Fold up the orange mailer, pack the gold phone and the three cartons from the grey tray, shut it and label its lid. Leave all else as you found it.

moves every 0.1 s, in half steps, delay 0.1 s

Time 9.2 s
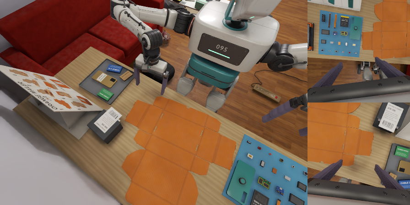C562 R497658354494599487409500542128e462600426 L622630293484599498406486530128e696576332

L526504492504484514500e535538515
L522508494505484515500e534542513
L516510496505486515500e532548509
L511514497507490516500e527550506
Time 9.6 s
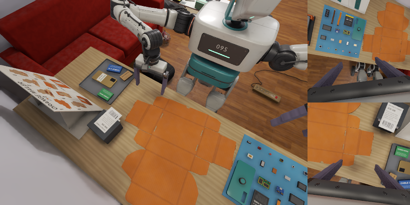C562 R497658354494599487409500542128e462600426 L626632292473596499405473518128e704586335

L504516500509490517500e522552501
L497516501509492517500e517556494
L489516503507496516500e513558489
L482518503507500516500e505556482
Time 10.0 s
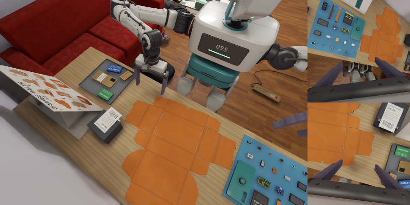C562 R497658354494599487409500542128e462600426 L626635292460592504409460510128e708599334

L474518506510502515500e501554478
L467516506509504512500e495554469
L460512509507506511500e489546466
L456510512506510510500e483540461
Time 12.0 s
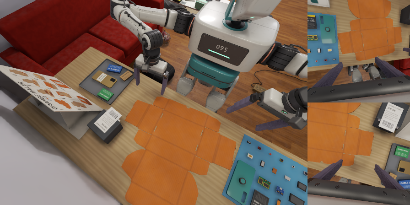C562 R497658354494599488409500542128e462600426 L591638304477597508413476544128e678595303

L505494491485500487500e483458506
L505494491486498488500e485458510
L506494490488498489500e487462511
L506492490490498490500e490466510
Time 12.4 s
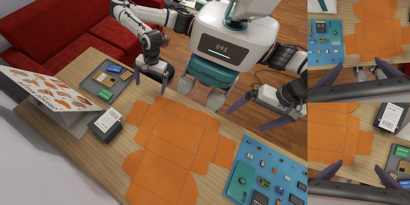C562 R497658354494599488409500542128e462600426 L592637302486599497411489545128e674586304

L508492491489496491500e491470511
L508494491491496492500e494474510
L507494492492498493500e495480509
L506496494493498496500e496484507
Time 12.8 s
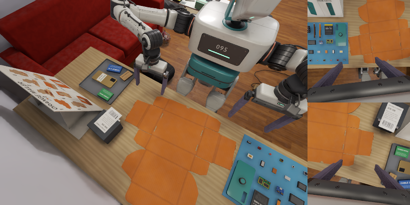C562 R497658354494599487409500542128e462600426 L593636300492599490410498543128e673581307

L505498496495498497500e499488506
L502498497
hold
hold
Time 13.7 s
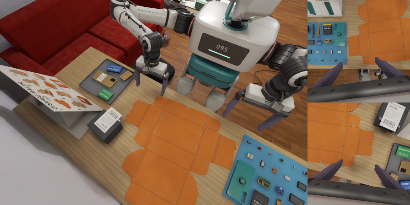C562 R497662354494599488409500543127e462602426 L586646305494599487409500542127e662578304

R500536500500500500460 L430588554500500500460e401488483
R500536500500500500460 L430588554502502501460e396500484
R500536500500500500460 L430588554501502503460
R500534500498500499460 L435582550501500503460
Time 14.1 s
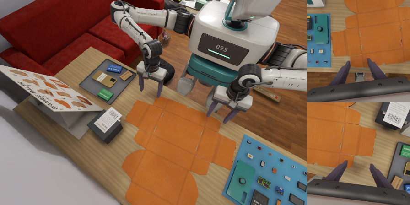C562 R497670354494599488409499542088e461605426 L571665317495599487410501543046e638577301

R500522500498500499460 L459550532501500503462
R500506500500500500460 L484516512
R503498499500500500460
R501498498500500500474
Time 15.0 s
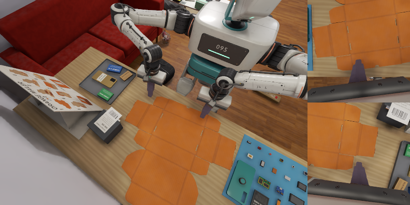C562 R497674354494599488410500543000e461606426 L564675323495599488410500543000e630579300

R506530494513500494500 L512554484525500489500
R506536490517502494500 L510556487519502490500
R505534491516502493500 L505538496e493520492
R506532497 L500518500500500500500e494504499
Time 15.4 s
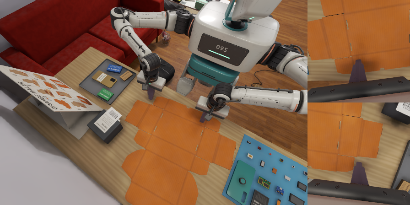C562 R498681352499600499410500543000e461608418 L565684321500600500410500543000e630587296

R506526497503500499500 Le498502499
R511516493 L500512500
R514504492
R511498493
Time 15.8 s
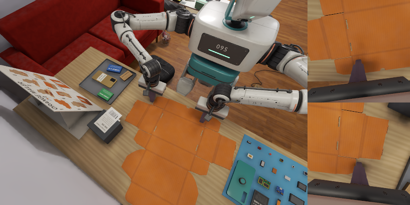C562 R500684351499600500410499543000e462609415 L565684321500600500410500543000e630587296

R506492497
R507484495
R509476496e502482501
R513470494
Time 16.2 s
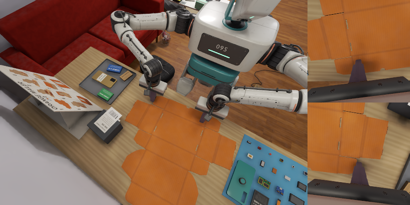C562 R500682351498600500410498544000e462607415 L565684321500600500410501543000e630587296

R517466491
R523464488
R529464486
R534468485
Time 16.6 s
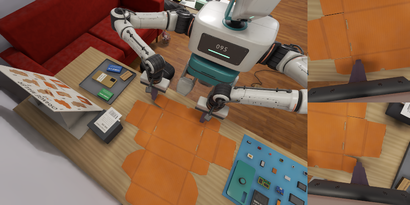C562 R503674350498600501410498544000e463604412 L565684321500600499410501543000e630587296

R540476482
R561496470
R576518463
R568530465
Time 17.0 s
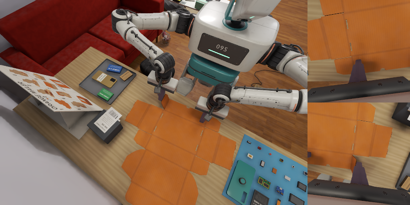C562 R515672344499600500410499543000e467602401 L565684321500600500410500543000e630587296

R554536473e522506450
R535544483e514512467
R518548489e506520481
R505540496e502516492
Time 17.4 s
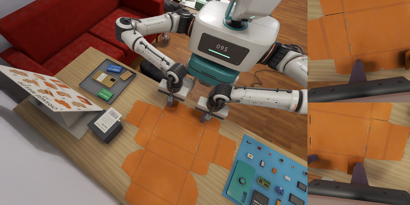C562 R524681340499600500410499543000e471605392 L565684321500600500410500543000e630587296

R501528498e498512499 L504508498
L530488485
R498514499 L560470472
L575470462e596492502
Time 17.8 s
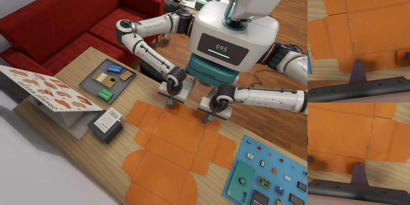C562 R524683340500600500410500543000e471606392 L572681318500600500410500543000e639586296

L581488459e598502505
L581508459501500498500e593516507
L574520464e581524507
L543526481
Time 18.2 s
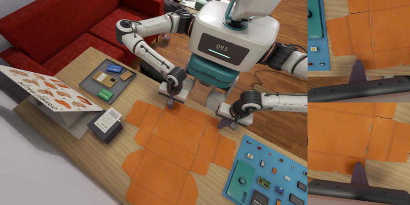C562 R524683340500600500410500543000e471606392 L589681309500600500410499543000e660589297

L509526496
L489516503
L484504504
L486496504
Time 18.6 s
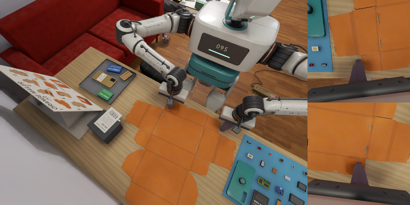C562 R524683340500600500410500543000e471605392 L589684309500600500410500543000e658591296

L492492502
L492484502
L492476502
L488470505
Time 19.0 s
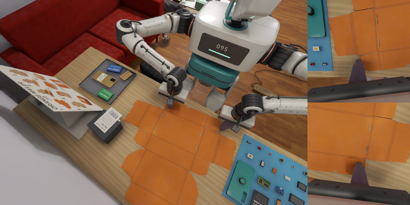C562 R524683340500600500410500543000e471605392 L589681309501600500410501543000e658589296

L483466506
L476464509
L472466512
L467470513e478478506
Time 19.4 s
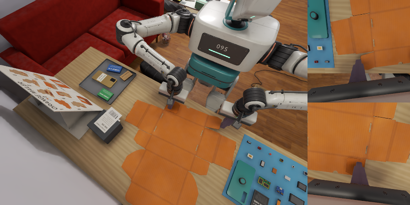C562 R524683340500600500410500543000e471605392 L586673311502600500410502543000e656586297

L461476517e468478504
L439494527e441484499
L420516535e415492495
L428532533e415502495
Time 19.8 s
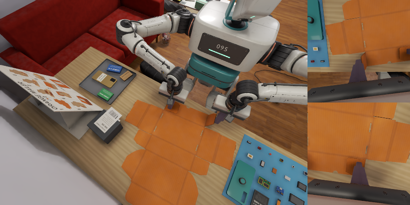C562 R524683340500600500410500543000e471606392 L574671316501600500410501543000e643582298

L444538526e432508498
L465546517
L482548508
L492540502
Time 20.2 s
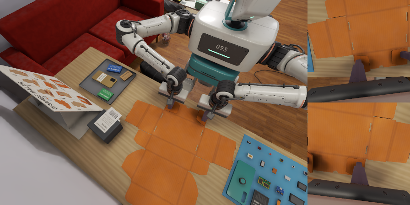C562 R524683340500600500410500543000e471606392 L566681321501600500410501543000e631585297

R496510495 L498528499
R481486461 L501514498
R461464423 L501512498
R454468400
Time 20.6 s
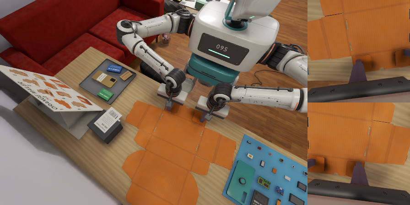C562 R520679332500600500410500543000e473605389 L565683321500600500410500543000e630586296

R451486396
R450500393e538506450
R449504392e546508443
R449512395e554518438
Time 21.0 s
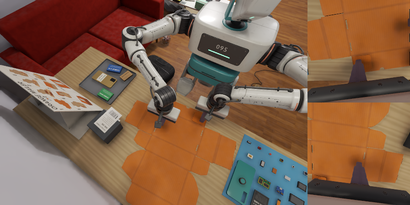C562 R509678309500600501410500543000e481607378 L565683321500600500410500543000e630586296

R454520403e560520442
R468530431
R482536462
R491526483
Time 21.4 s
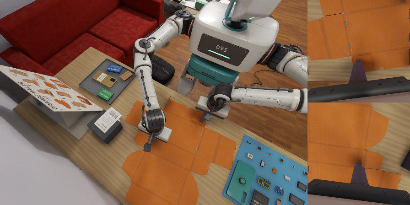C562 R502684294500600501410500543000e492612368 L565683321500600500410500543000e630586296

hold
R496510495
hold
L501510494
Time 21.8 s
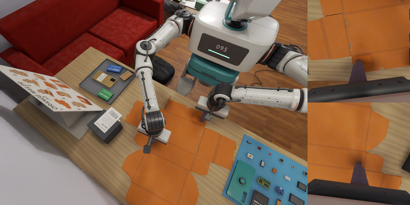C562 R502684294500600500410499543000e492612368 L565683321500600500410500543000e630586296

L494488462
L487466421e520496497
L493466399500498500500e528500495
L507484391e530510492
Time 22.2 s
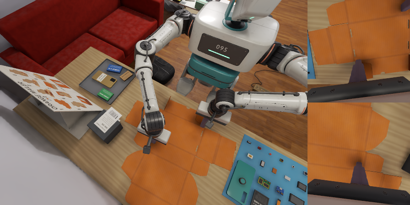C562 R502684293500600500410500543000e492612368 L564678307500600500410500543000e634587296

L515498389
L516502387
L516504387
L516506387
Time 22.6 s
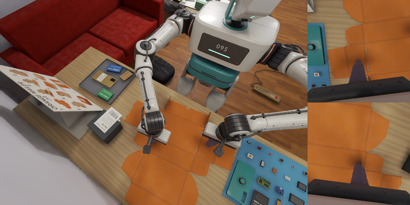C562 R502684293499600500410499543000e492612368 L567677282500600501409500542000e639592293

L512516390e490522494
L507528398
L502532436
L496530479
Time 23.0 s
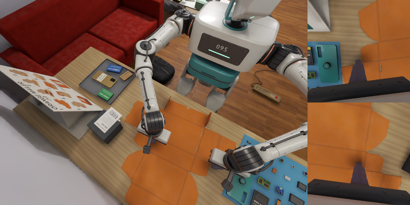C562 R502684293499600500410499543000e492612368 L570682262500600501409500542000e636598292

L487518502
L482506508
L484498507
L492494502
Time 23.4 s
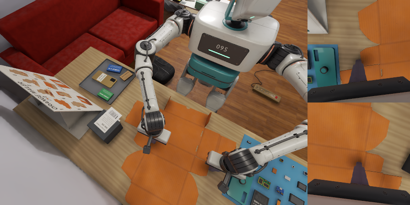C562 R502684293499600500410499543000e492612368 L567684263501600500409501542000e634599292

L492484502
L492476502
L488470505
L485468505
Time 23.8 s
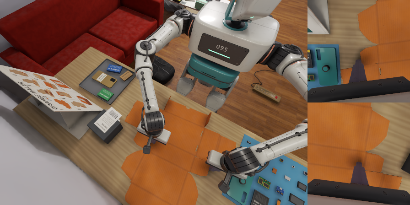C562 R502684293499600500410499543000e492612368 L567680263501600500409501542000e634597292

L479466509
L472464512e483478509
L468466516
L462474518
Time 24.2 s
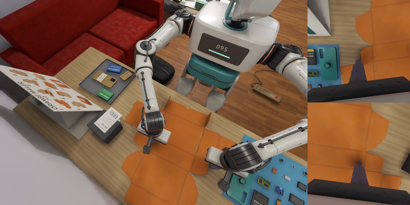C562 R501684293499600500410499543000e492612368 L563672265501600500409501542000e630593294

L443492527
L422514536
L426534534
L441540526
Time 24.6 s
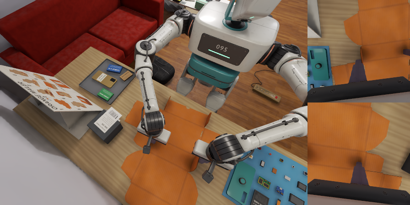C562 R501684293499600500410499543000e492612368 L549673271501600500409501542000e619595295

L463546516e465518505
L479548509
L492542502
R497508501 L498530499
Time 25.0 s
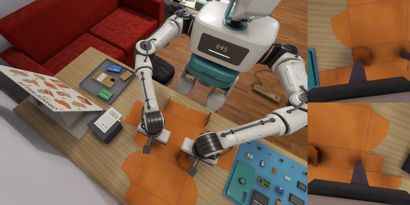C562 R501684293499600500410499543000e492612368 L543682274500600500409500542000e613600296

R473490510 L501516498
R443470523500498500500
R425470531
R419488537
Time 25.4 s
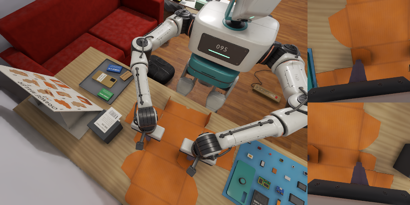C562 R491679298499600499409499543000e486610373 L543683274500600500409500542000e614600296

R418506539
R423520534e467504534
R454528520
R488526505
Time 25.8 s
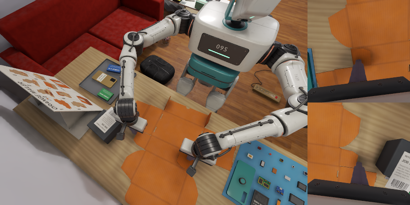C562 R476682305500600499410500543000e479611380 L543683274500600500409500542000e614600296

R509518496
R515506490
R511498493
R508492493
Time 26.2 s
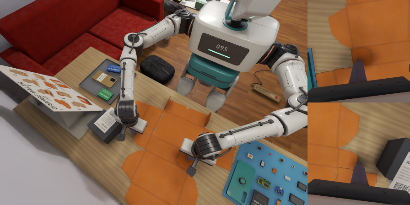C562 R478684304499600500410499543000e480612379 L543683274500600500409500542000e614600296

R510484494
R510478494
R513472494
R517468491
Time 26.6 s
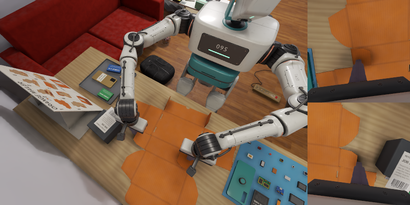C562 R478680304498600500410498543000e480610379 L543683274500600500409500542000e614600296

R523464488
R530464485
R535470483
R539476481
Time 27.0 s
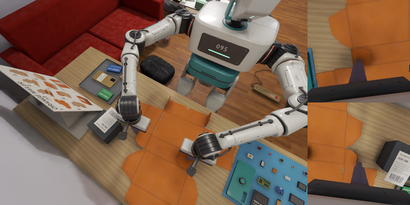C562 R482672302498600500410498543000e482606377 L543683274500600500409500542000e614600296

R560494472
R579516462e538502466
R573532465e537506468
R554538473
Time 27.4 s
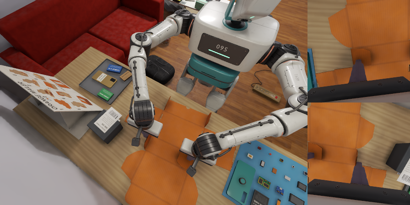C562 R496673295499600500410499543000e490606370 L543683274499600500409499542000e614600296

R536546481
R520550489
R507542495
R501530498 L503510502
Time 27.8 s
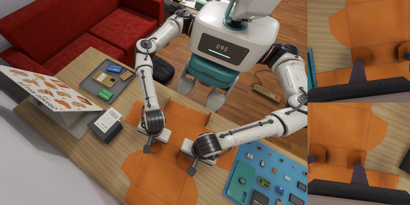C562 R502682293499600500410499543000e493611367 L543683274500600500409500542000e614600296

R498518499 L516494521
L528472544501500498527
L526466547
L517476542500500500540e524470502
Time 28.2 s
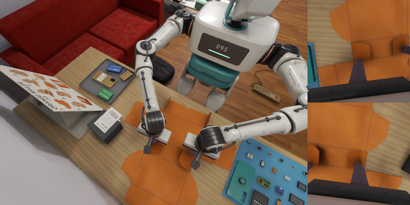C562 R502683293500600499409500542000e492612367 L548678281500600500409500542000e620595295

L511492534501500498540e511478504
L506498526501500498540
L503502523501500498540
L503502523502500501540
